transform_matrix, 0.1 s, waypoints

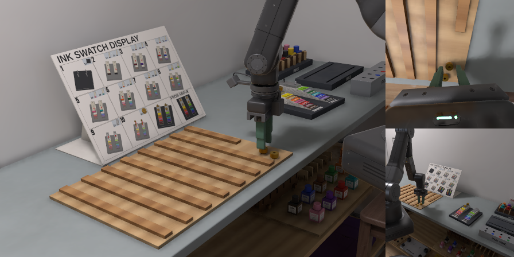R 358 201 41, 0 0 -100, 54 -84 0, 32. Base. Camera -626 911 566, 82 -43 -37, -48 -88 -4
matrix: 0.840 0.542 0.000 0.358 0.542 -0.840 -0.001 0.201 -0.001 0.000 -1.000 0.041; gripper: 0.032
base: 0.000 0.000 0.000

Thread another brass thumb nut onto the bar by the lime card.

matrix: 0.841 0.541 0.003 0.359 0.540 -0.841 0.004 0.201 0.005 -0.001 -1.000 0.028
base: 0.000 -0.001 0.000
